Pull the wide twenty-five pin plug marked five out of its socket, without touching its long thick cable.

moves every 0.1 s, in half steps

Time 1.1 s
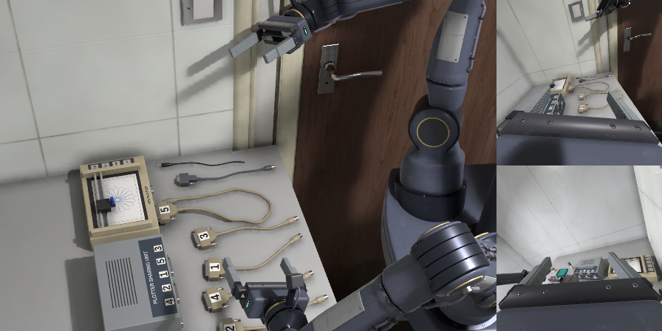C545 R506767590427511433443543570110e616726610 L509812493469517593591532525110e579744441

R503498501500500500494 L503498501
R497512490504502498500
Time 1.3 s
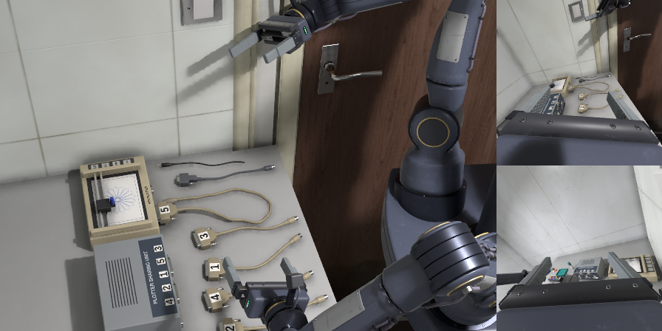C545 R505767590427511433443543570110e616726610 L509812493469517593591532525110e579744441

R488532477510508493489
R477556465517512484500
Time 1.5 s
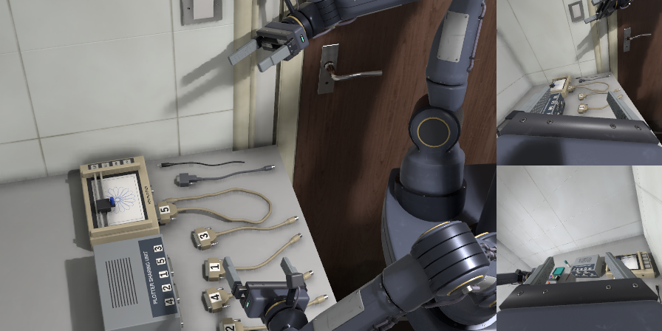C545 R503772587425518437447542574099e616726611 L509812493469517593591532525110e579743441

R469574455520512478494
R466588454523510476500
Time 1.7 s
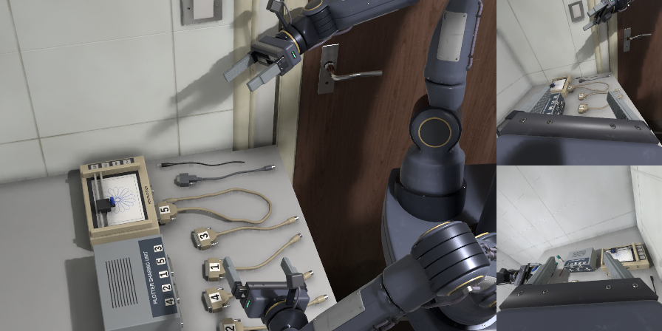C545 R499781582424529441454540579093e613726612 L509812493469517593591532525110e579743441

R466594457522506474494
R464596463522504474500
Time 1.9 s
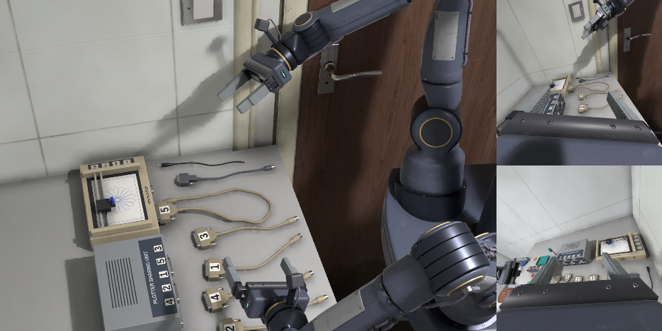C545 R495792577427542446459537583087e607726613 L509812493469517593591532525110e579743441

R462598468522502474495
R462600473522498477500
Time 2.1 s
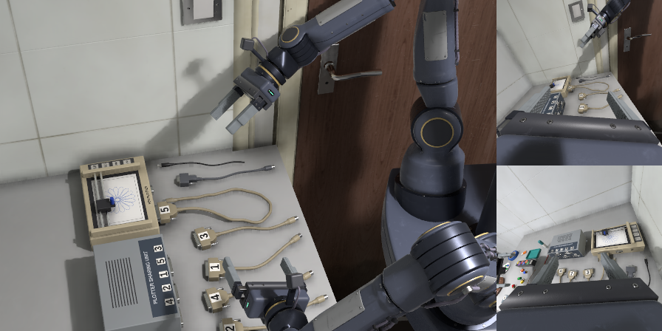C545 R491803574431553450463534586082e598728615 L509812493469517593591532525110e579743441

R461602478522498477494
R459600483523498479500
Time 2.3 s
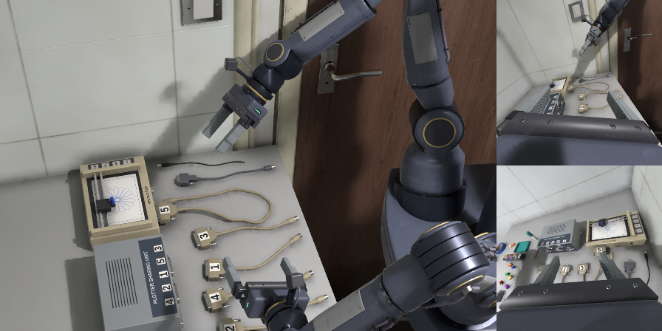C545 R486814572437562454465530589076e587730614 L509812493469517593591532525110e580743441

R458596486525500482500
R456596490526502486500
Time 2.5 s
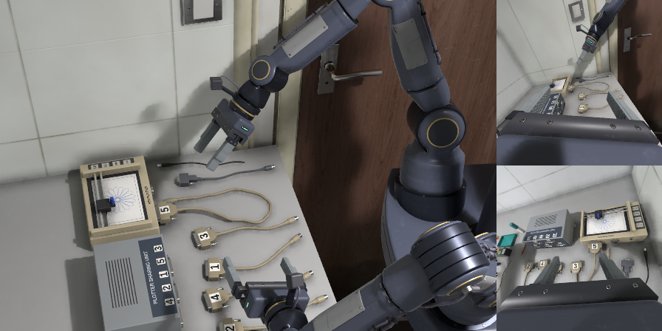C545 R481825570441571460466523591076e576733610 L509812493469517593591532525110e580743441

R453596493527504490500
R453588498527508495500
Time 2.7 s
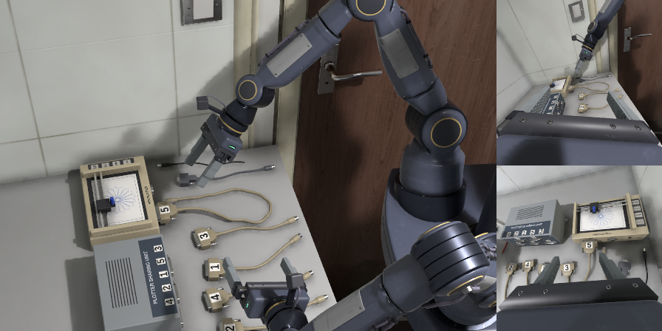C545 R475836569443576469469515594076e566736603 L509812493469517593591532525110e580743441

R454578500526512497500
R462560498522512499500
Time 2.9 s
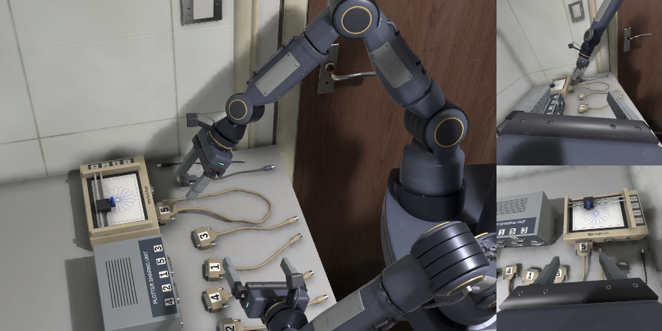C545 R470844569443579478473506596076e558739594 L509812493469517593591532525110e580743441

R472542499517512502500
R485522501510508501500
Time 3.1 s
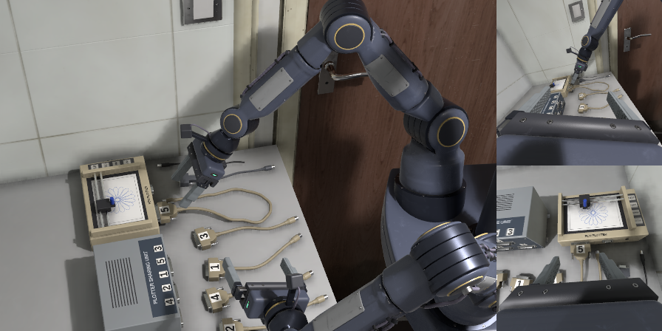C545 R467848569442580485476501597076e554742586 L509812493469517593591532525110e580743441

R496508502
hold
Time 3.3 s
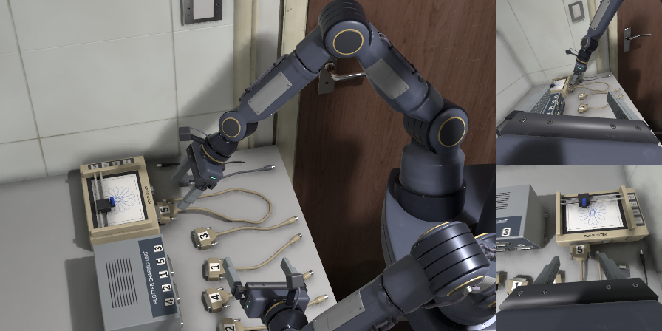C545 R467849569442580486477500597076e553743583 L509812493469517593591532525110e580743441

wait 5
R504498503
hold
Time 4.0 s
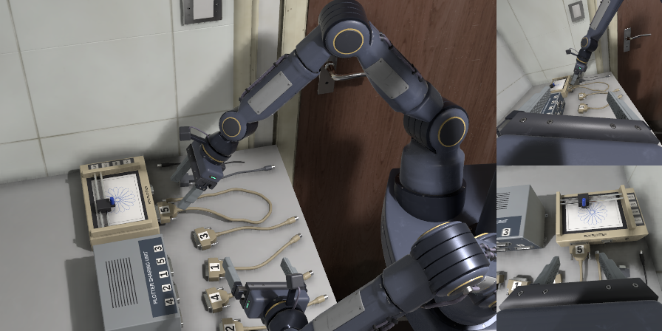C545 R467848569442580486477500597076e553743583 L509812493469517593591532525110e580743441

hold
R500502500
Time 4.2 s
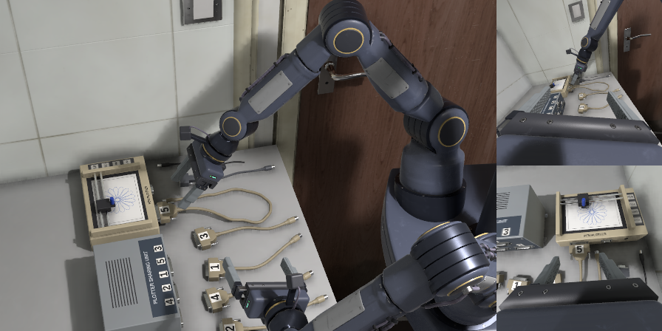C545 R467848569442580486477500597076e553743583 L509812493469517593591532525110e580743441

R490516499
R479532495
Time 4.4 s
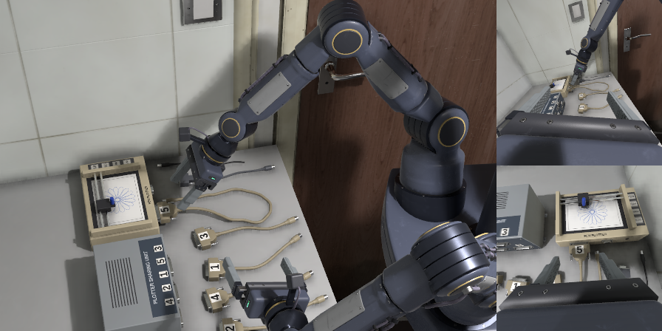C545 R466850569442580486477500597076e552744583 L509812493469517593591532525110e580743441

R474542494
R472542495
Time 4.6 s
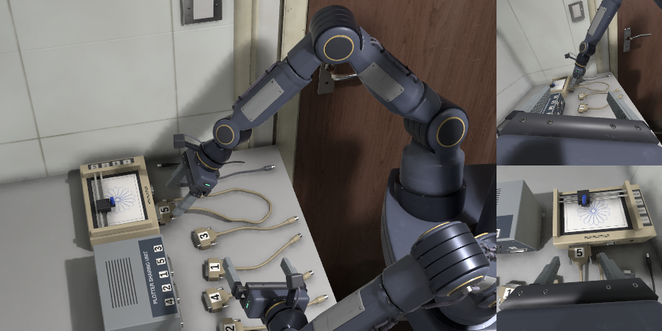C545 R463855568442580486477500597076e548748583 L509812493469517593591532525110e580743441

R475536495
R481526494501502502500
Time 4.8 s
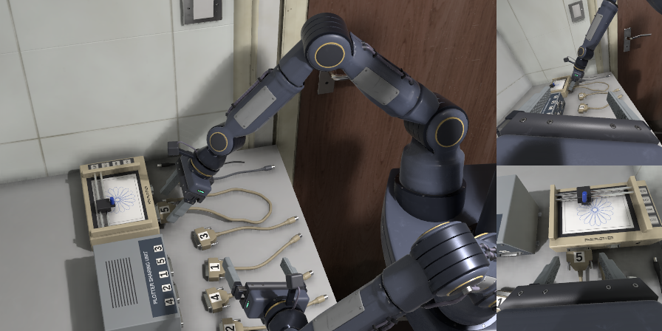C545 R460859568442580486477500597076e544752583 L509812493469517593591532525110e580743441

R489518497
R495512498
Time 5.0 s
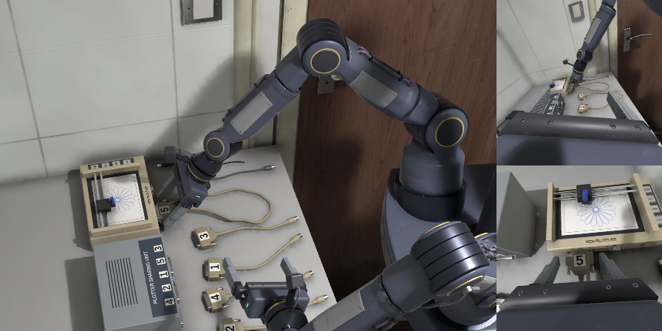C545 R458862567441580487478500597076e543754582 L509812493469517593591532525110e580743441

R496504502
hold
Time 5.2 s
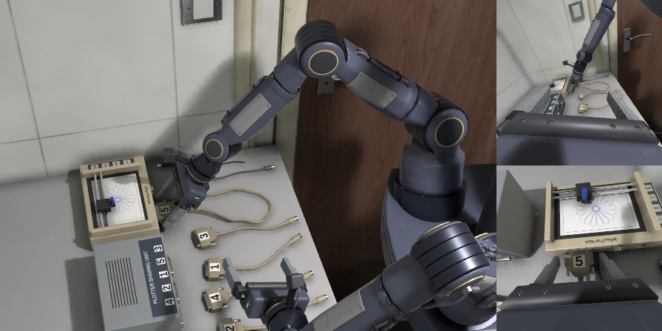C545 R458862567441580487478500598076e542755582 L509812493469517593591532525110e580743441

hold
R503498501500500500467
hold
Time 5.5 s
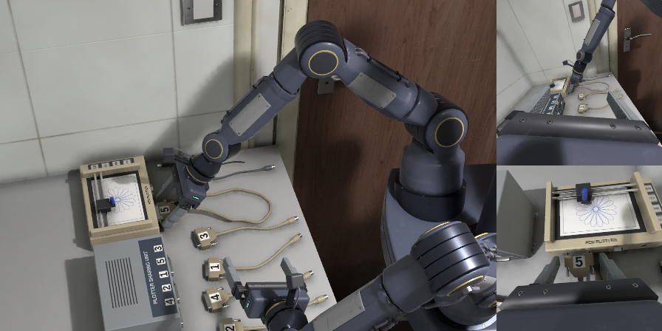C545 R458862567441580487478500598076e542755582 L509812493469517593591532525110e580743441

hold
R502498499
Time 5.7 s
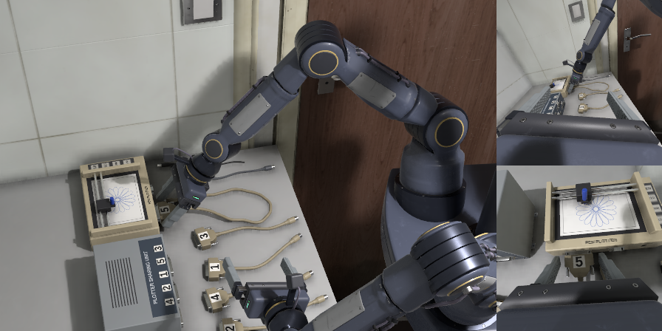C545 R458862567441580487478500598067e542755582 L509812493469517593591532525110e580743441

hold
hold
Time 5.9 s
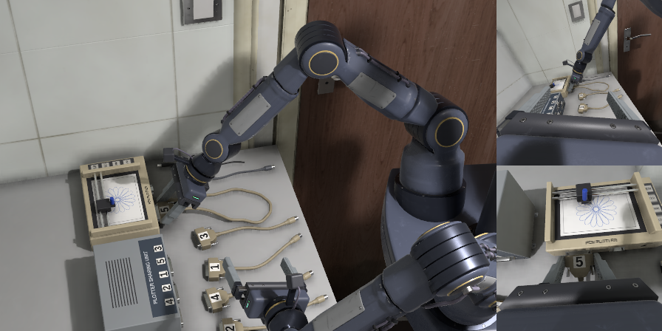C545 R458862567441580487478500598054e542755582 L509812493469517593591532525110e580743441

hold
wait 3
R508498502
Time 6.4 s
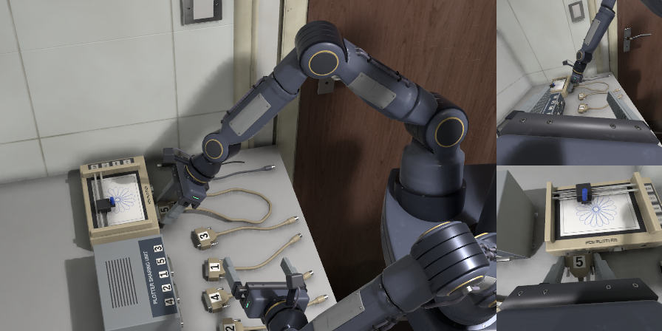C545 R458862567441580487478499598054e542755582 L509812493469517593591532525110e580743441

R515498503
R523498506 L503498501
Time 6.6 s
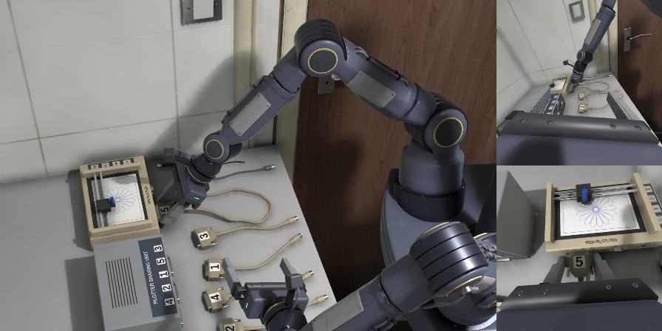C545 R458862567440579487478499598054e542755583 L509812493469517593592532525110e580743441

R533498507
R544498501
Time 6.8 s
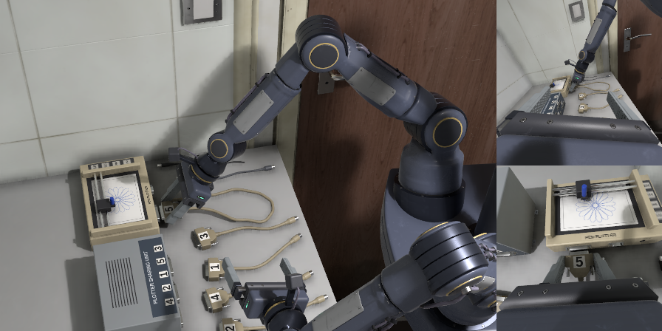C545 R462862568441580487478499598054e543754585 L509812493469517593591532525110e580743441

R544498492 L503498501
R533500485
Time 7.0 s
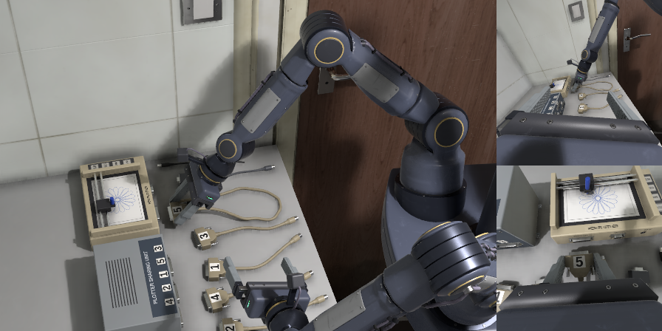C545 R466862566441580487478500598054e545752586 L509812493469517593591532525110e580743441

R524500485
R513500491
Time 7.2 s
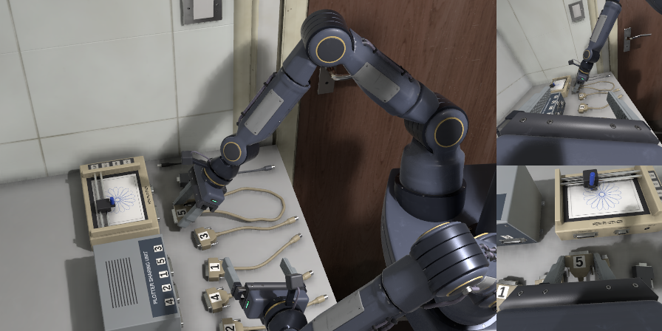C545 R468862565441580487478499597054e545751586 L509812492469517593591532525110e580743441

L504498503
hold
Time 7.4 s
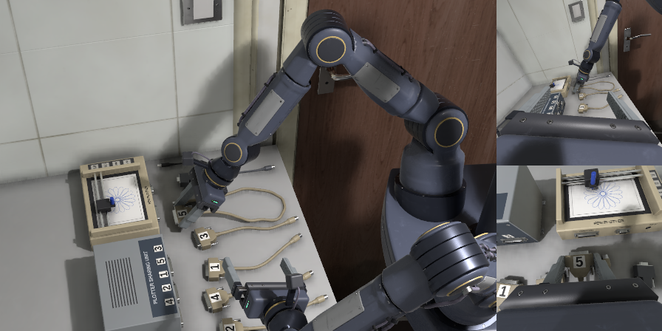C545 R468862564441580487478500597054e545751586 L509812493469517593591532525110e580743441

R503498501
R503500501
R503510501
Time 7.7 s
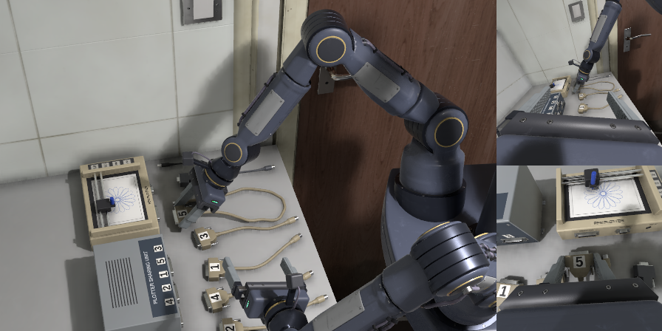C545 R468862564441580487478500598054e545751586 L509812493469517593591532525110e580743441

R501520502
R501520502
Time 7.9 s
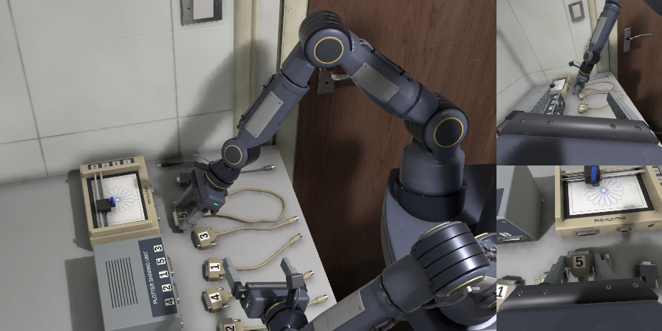C545 R468865564441580487478500598054e544753587 L509812493469517593591532525110e580743441

R503514501
R501506502
